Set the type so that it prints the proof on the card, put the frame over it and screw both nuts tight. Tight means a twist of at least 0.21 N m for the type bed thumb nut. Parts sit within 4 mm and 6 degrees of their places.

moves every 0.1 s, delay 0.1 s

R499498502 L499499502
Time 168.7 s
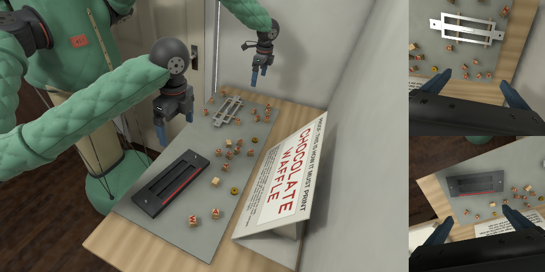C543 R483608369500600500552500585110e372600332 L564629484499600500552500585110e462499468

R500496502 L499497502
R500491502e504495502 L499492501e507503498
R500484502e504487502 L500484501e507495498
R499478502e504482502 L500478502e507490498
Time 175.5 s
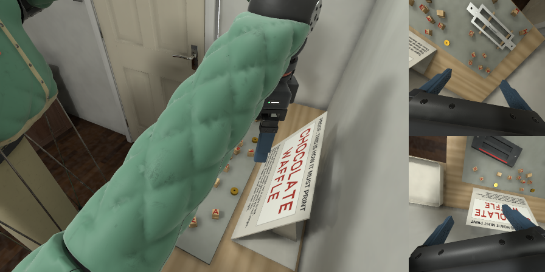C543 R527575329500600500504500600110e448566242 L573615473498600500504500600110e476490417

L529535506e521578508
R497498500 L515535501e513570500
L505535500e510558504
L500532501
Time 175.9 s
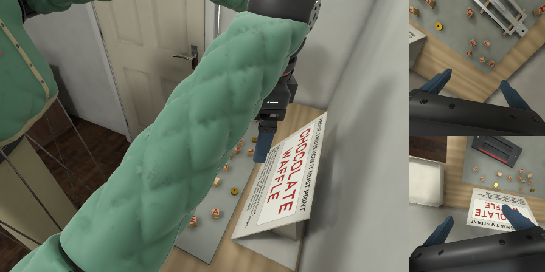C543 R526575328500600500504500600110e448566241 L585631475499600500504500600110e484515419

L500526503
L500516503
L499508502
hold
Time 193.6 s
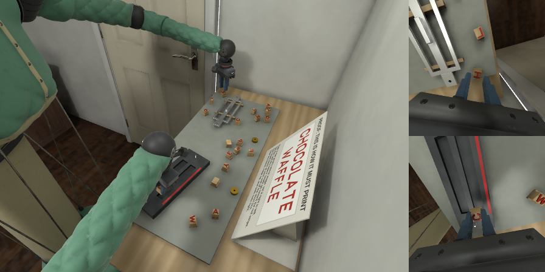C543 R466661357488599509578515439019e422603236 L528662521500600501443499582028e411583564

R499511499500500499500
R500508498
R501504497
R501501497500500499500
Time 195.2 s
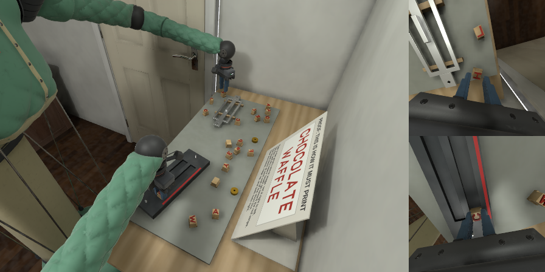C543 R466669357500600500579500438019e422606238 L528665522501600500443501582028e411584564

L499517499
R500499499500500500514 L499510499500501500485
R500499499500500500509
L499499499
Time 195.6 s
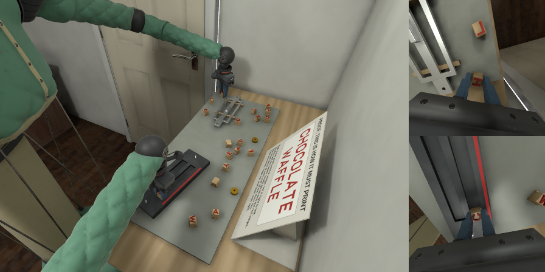C543 R466669357500600500579500438027e422606238 L528672522500600499443501582019e411587562

R498499499
hold
L499498499501500500493
L499498499501500500504
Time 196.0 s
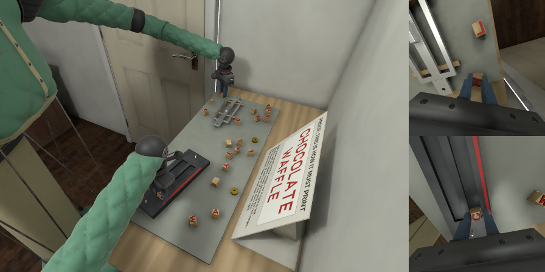C543 R466669357500600500579500438028e422606238 L528672522500600499444501583019e411587562

hold
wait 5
R499500499
hold
R499500499
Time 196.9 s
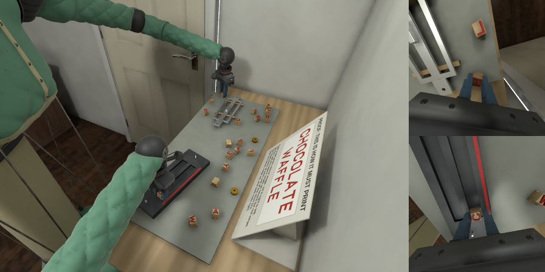C543 R466669357500600500579500438028e422606238 L528672522500600500444500583019e411587562

hold
hold
R499495499 L499495499
R499490499 L499490499
R499482498 L499480499
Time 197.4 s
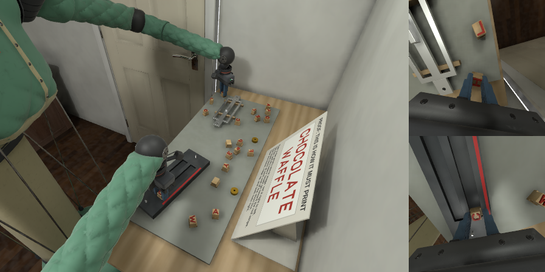C543 R466669357500600500579500438028e422606238 L528671522500600500444500583019e411587562

R500477494 L498472498
R505480484500502499500 L496469492500503500500e505492501
R510487471500503500500 L492473482500508500500e506493500
R516494455500505500500 L487481466500517501500e507499497
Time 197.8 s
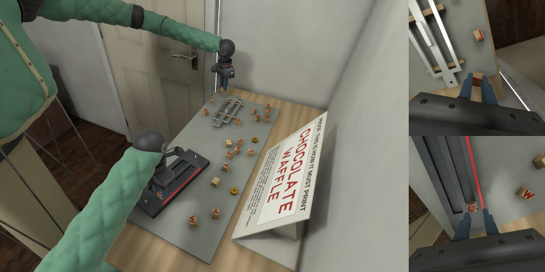C543 R468660352500600500578500437028e422602235 L528660519501600500446500584019e411583564

R520498444500506500500 L482492452500524502500e511506492
R522499439500507500500 L479498443501528502500e514509489
R523499438500507500500 L478498440501530502500
R523499437500507500500 L477499438500532502500
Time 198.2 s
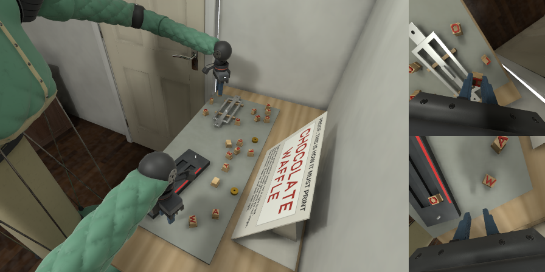C543 R475660332500600500572500431028e412593223 L521657502499600501474499597019e412582563

R521499440500506500500 L477498438499532502500
R520498444500506499500 L476498438500532502500
R517499452500505499500 L476498437500531502500e526513478
R511499468500503500500 L477499438500531503500
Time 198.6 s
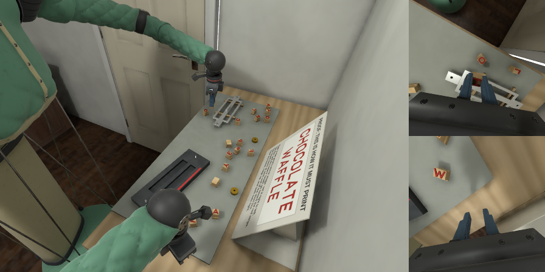C543 R485660306500600500565500424028e401584213 L512657476497600502522498598019e419587558

R505498485500502500500 L478499438499531503500
R501498495 L477499438499532503500
R499499500 L476499439499532503500
L477499440499531503500e532513466
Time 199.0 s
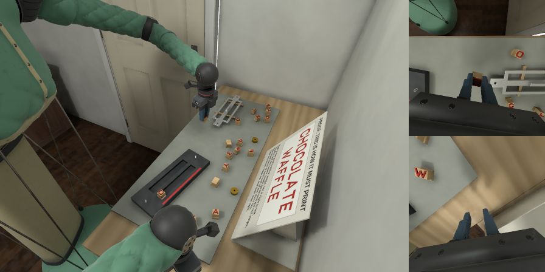C543 R488660297500600500563500422028e398581211 L501657445494600504568501573019e429593548

Re507501503 L476499439499531503500e533512463
R499498501 L477498439499531503500e533512460
L477498438498531503500e532512457
L476499439498531503500
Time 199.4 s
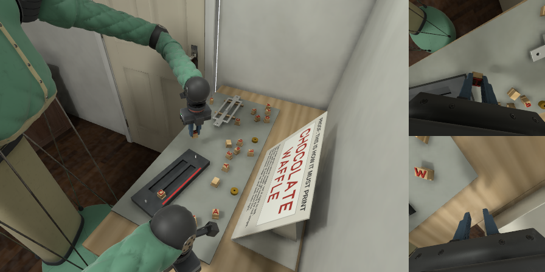C543 R488660297500600500563500422028e399580210 L491657419492600506594505534019e442598533

L476499439498531503500
L476499439498532504500
L477498440498531504500
L477498439497531504500
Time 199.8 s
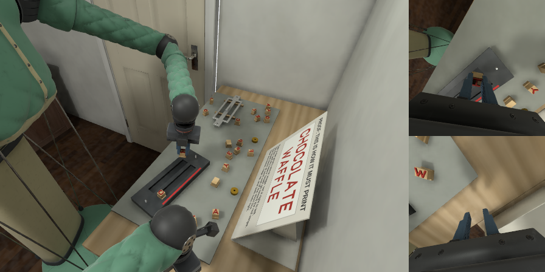C543 R488660297500600500563500422028e399581210 L481657392490599508599511488019e454602513

L477499441497530504500
L480500448497527503500
L482501455498523503500e517500454
L488503472498514502500
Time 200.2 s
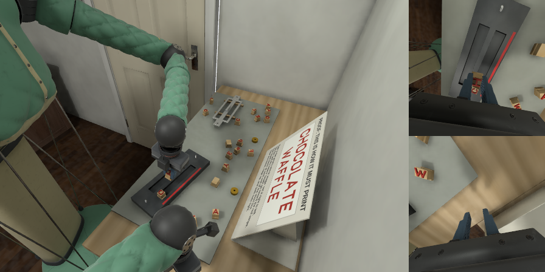C543 R488660297500600500563500422028e399581211 L473658370488599509586515451019e464604490

L493505486499507501500
L497504497499503500500
L499500501
hold
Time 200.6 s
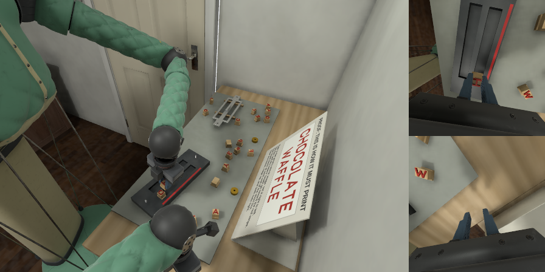C543 R488660297500600500563500422028e399581211 L470660362488599509577515439019e467605482

hold
L499499501
hold
hold
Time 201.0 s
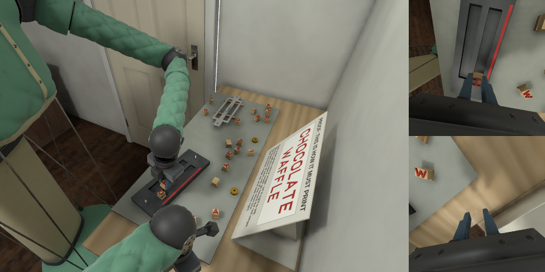C543 R488660297500600500563500422028e399581211 L470660362488599509578515439019e467605483

hold
R499498503 L499499502
R499497504 L499499503
hold
hold
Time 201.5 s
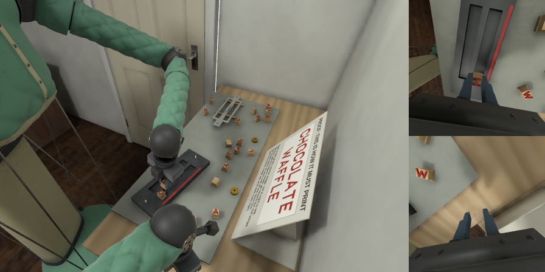C543 R488660298500600500563500422028e399581211 L470660362488599509578515439019e467605483

L499500501
L499502501
L499506501
L499510501
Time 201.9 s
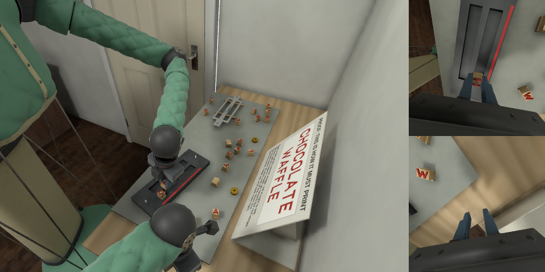C543 R488659298500600500563500422028e399581211 L470661362488599509578515439019e466605483

L499512501
L499510501
L499507501
L500503500
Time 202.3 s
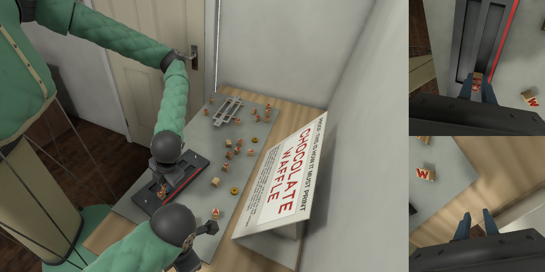C543 R488660298500600500563500422028e399581211 L470666362488599509578515439019e465607483

L501500498499500499500
L500500498497500495500
L498502500494500491500
L497504501493500491500
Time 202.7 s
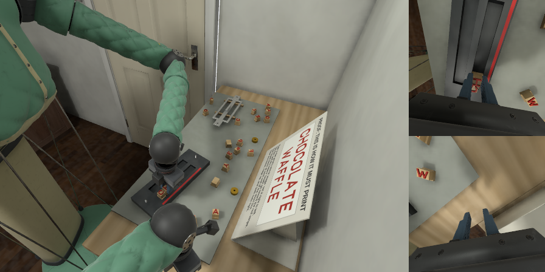C543 R488660298500600500563500422028e399581211 L470667362492599506578510438019e465607483

L497505501495500494500
hold
L498500501
hold
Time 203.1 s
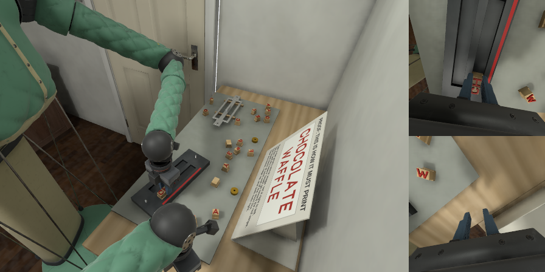C543 R488659298500600500563500422028e399581211 L470669362500600500578500438019e463609487

hold
L499499501500500500515
L499499501500500500509
hold
hold
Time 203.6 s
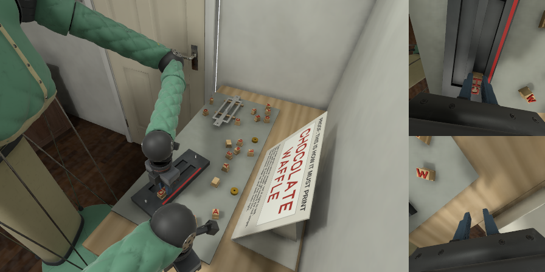C543 R488659298500600500563500422028e399581211 L470669362500600500578500438020e463609487

L499498501
L499495501
L499490501
R500498505499499500500 L499482503
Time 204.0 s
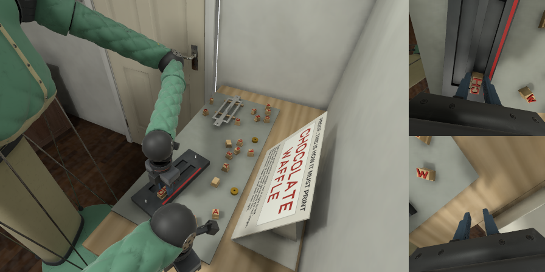C543 R488660298500600500563500422028e399581211 L469668362500600500578501438028e463609487

R502498510 L500477506500499500500
R507498524500497500500 L504480518499494500500
R511499539500494500500 L509487532500489500500
R515499553500493500500 L513494549500485500500
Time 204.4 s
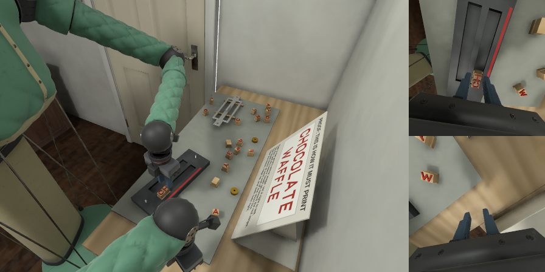C543 R490659302500600500565500424028e403583213 L470661365500600500581500441028e463606491

R518498560500492500500 L516498560500481500500
R519498561500491500500 L516499564500479500500
R519498563500491499500 L517499565500478500500e475489551
R518499562500492499500e545515546 L517498564500478500500
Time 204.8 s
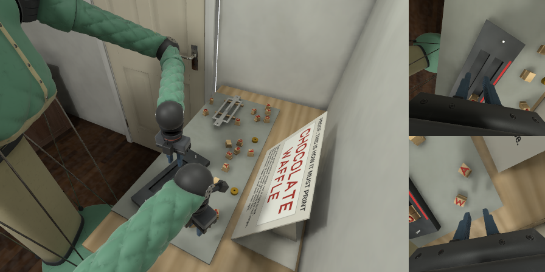C543 R498659326500600500573500432028e420592227 L477660388500600500593500464028e454603512

R518498562500492500500 L518498565500478500500
R519498560500491500500 L517499564500479500500
R518499560500491499500 L517500564500479500500
R516501555500493499500 L517499564501478500500
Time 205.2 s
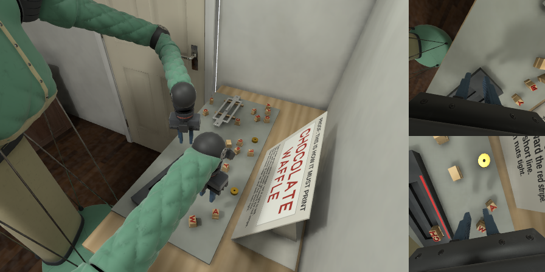C543 R506660353499600500581500442028e438597247 L485659416499600499600501496028e441597534

R513504545500494500500 L517499563501479500500
R509505528 L517498562500479500500
R504505513500498499500 L517498563500478499500e474481529
L517498562501478499500
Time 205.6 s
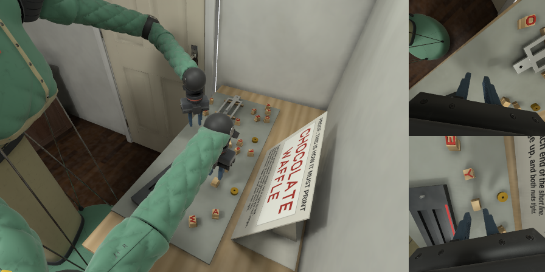C543 R513661373499600499586500449028e449601263 L493660444499600499596501528028e427590551

L517498561501479500500
L515501555500482500500
L514503549500484500500
L508505532500489500500
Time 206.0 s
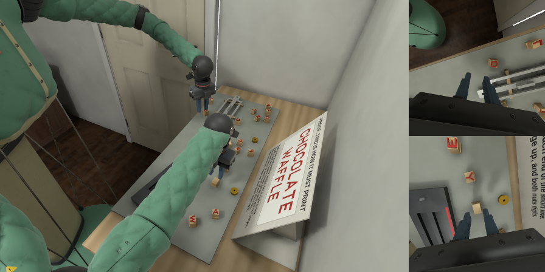C543 R513662373500600499587499450028e449601264 L501660470500600499583501556028e416582562

L503506516500494500500
L501504505
L500500499
L499498497
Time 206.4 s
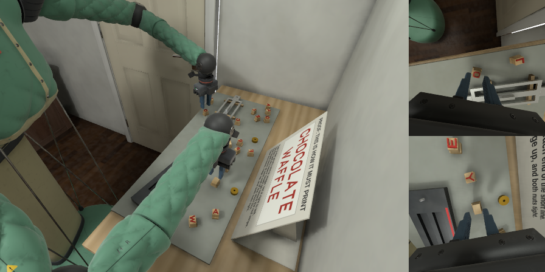C543 R513662374500600499587499450028e449601264 L504663480499600499576501565028e412581564

hold
hold
hold
hold
hold
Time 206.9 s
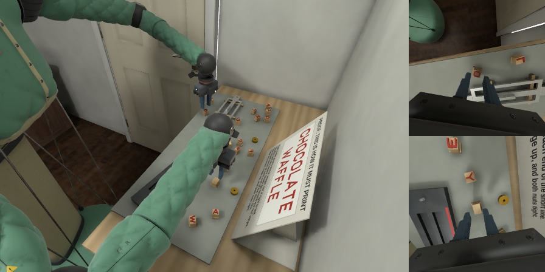C543 R513662373500600499587499450028e449601264 L504663479500600499576501565028e413581564

R499499497 L499498497
R499499496
L499498497
hold
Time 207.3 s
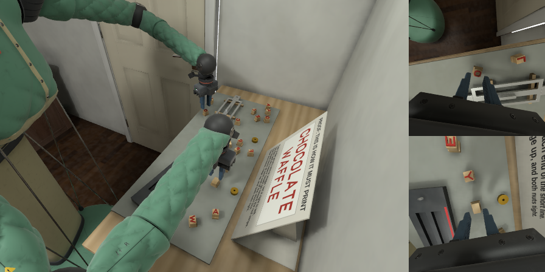C543 R513662373500600499587499450028e449601264 L504663479500600499576501565028e413581564

hold
L498498500
R498501499
R498504500501499500500 L499498499
R499511500
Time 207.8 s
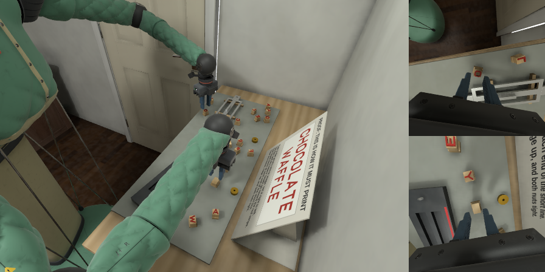C543 R513663373500600499587499450028e449601264 L504663479500600499576501565028e413581564

R499518500
R499519499
R499514499
R499506499500500500485
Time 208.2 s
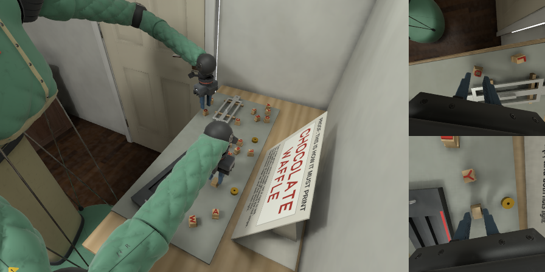C543 R513670373500600500587500451028e448604264 L504663479500600499576501565028e413581564

hold
R499499499
hold
R499499499500500500493
R499499499500500500504
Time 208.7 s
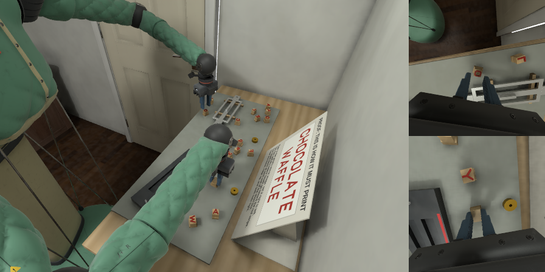C543 R513672373500600500587500451019e447605265 L504663479500600499576501565028e413581564

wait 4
R499496499
R499491499
R499481499
R497473499
R491470498
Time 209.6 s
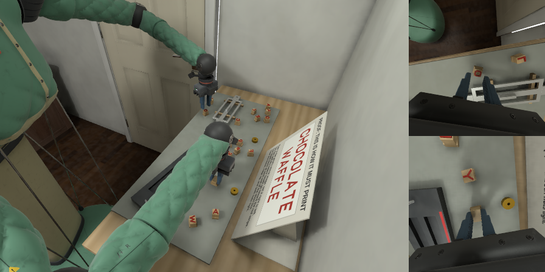C543 R513668373500600500587500451019e448603264 L504663479500600499576501565028e413581564

R483474497499501499500
R467483494498503498500
R452491492498504497500
R442497490498504497500
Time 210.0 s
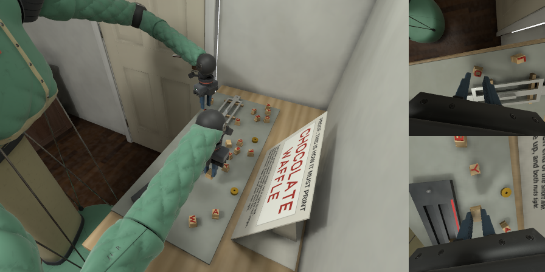C543 R505658372502600499586498449019e447600259 L504663479500600499576501565028e413581564

R438498490497505496500
R436499490497505496500
R438500490497505497500
R443502490497505497500
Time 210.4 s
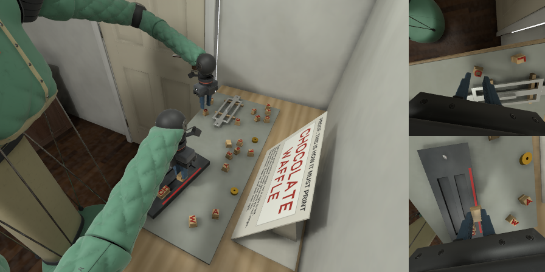C543 R480657368508600495582490443019e438603251 L503662478500600499576501565028e413581564

R452502492498504497500
R469505494
R484506497499501500500
R494504499
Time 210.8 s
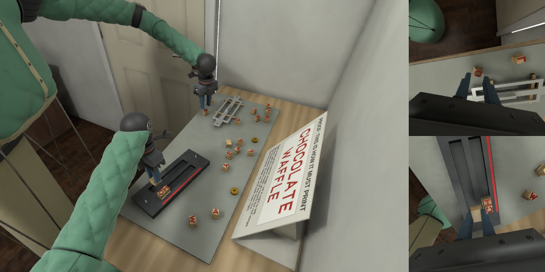C543 R461658365512599491578486439019e431607246 L504662479500600499576501565028e413581563

R499501500
hold
hold
hold
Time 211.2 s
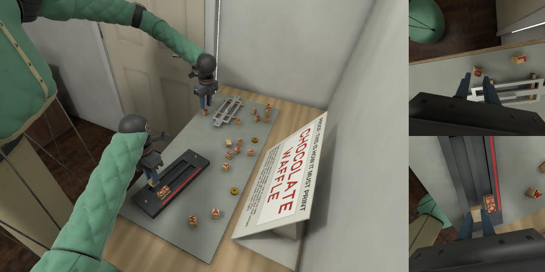C543 R459660365511599490578485439019e430608246 L504663479499600499576501565028e413581563

R499502499
R499506499501500499500
R499510499
R499512499
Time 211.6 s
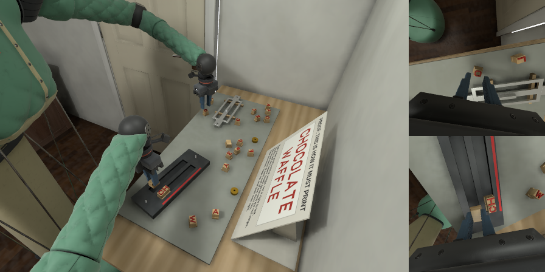C543 R459662365512599491578485439019e430608246 L504663479500600499576501565028e413581563

R499511499
R498507499
R497503500
R496501501500500501500
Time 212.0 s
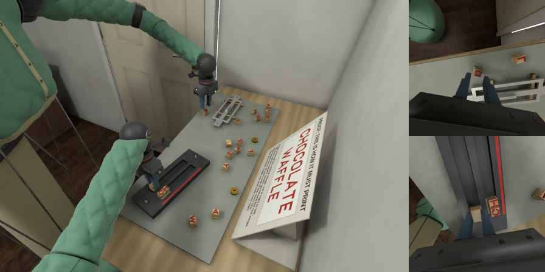C543 R459666365512599491578485439019e428610246 L504663479500600499576501565028e413581563

R497501500503500504500
R498503498507500508500
R498505497507500509500
R499505497505500506500
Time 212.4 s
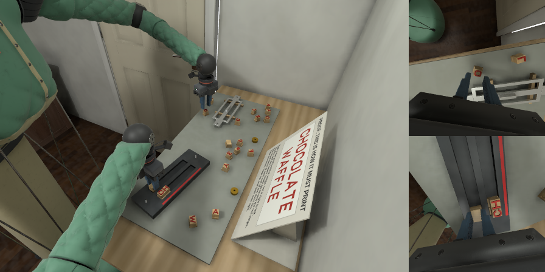C543 R458667365506600495578492438019e426610245 L504663478500600499576501565028e413581563

hold
R499500499501500501500
hold
hold
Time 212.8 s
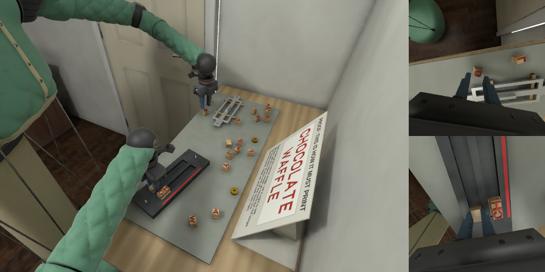C543 R458669364500600500579500438019e425610243 L504663479500600499576501565028e413581564

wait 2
L498502501
L498506503501501499500
L498514502
L499520501
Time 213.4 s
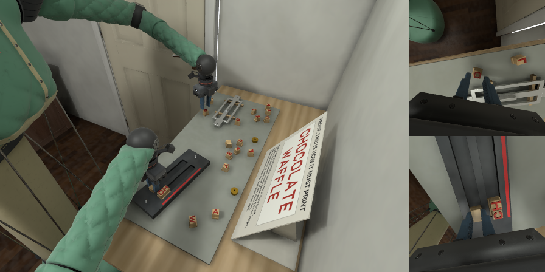C543 R458669364500600500579500438019e425610243 L503664479500600500577500564028e413582564

L499517500
R499499499500500500514 L499510499500500500485
R499499499500500500509 L499503499e506502496
hold
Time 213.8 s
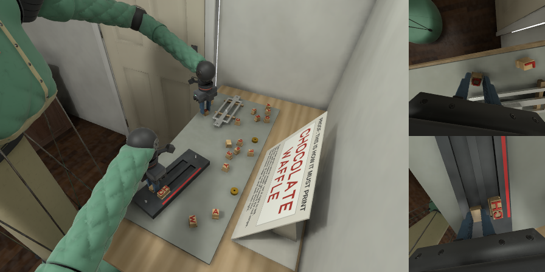C543 R458669364500600500579500438019e425610243 L503671480500600500577500564028e413585562

R499499499 L499498499
hold
hold
hold
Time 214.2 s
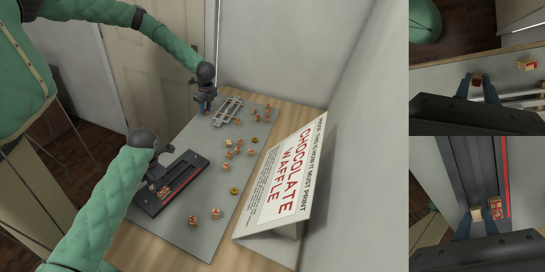C543 R458669364500600500579500438028e425610243 L503672480500600500577500564028e413584563

hold
hold
L499498499500500500493
L499498499500500500504
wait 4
R499495499 L499495499
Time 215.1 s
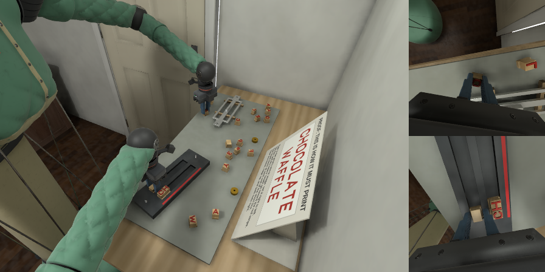C543 R458669364500600500579500438028e425610243 L503672480500600500577500564019e413584563

R499490499 L499490499
R500481497500499500500 L499480499
R502476493500498500500 L498471498500501500500
R509480481500495499500 L496469490501504500500
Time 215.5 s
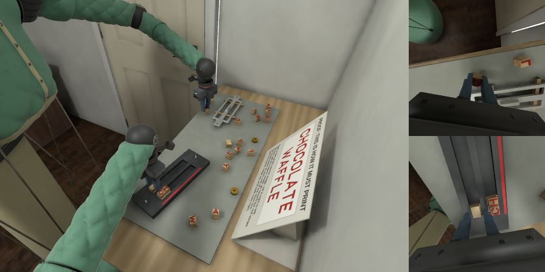C543 R458665364500600500579500439028e425608242 L504668480500600500577500564019e413583563

R517488466500491500500 L494473479501507501500
R524495452500487500500 L490484462501512502500
R530498441500484500500 L486492447501517502500
R532500438500483500500 L483497438501521502500e533517472
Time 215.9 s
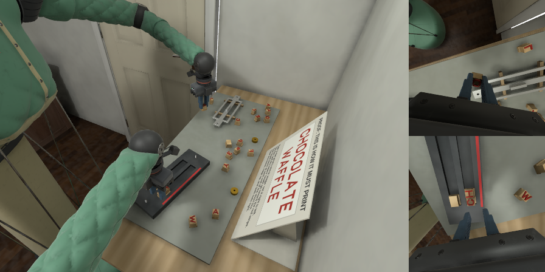C543 R465659351500600500586500449028e422598232 L501658471499600501583500555019e416582562

R533499438500483500500 L482499435501522502500e537517468
R531498440500483500500 L482499436501522502500
R531498440500483500500e484474479 L482499435500522503500
R529498444500485500500e488477484 L482498436500522503500
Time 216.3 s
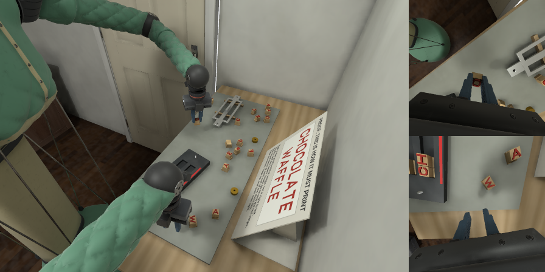C543 R481660321500600500597500476028e412585219 L493658441496600503597503522019e430589549

R525499451500487500500 L482498435500522503500
R516499468500491499500 L482499436500522503500
R508498484500495499500 L482499435500522503500
L482499435499523503500
